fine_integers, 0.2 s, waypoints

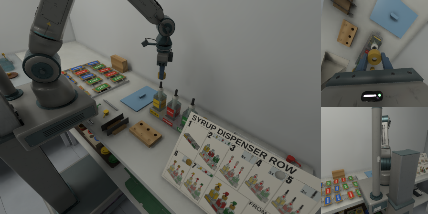R 476 -247 259, 0 0 -100, 80 60 0, 39. Base. Camera -74 -706 648, 59 49 -64, 67 -74 6
47563,-24719,25860,14118,28042,-8,3900,0,0,0

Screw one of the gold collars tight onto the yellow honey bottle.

47646,-24750,23714,14137,28044,1,2912,-23,0,-4
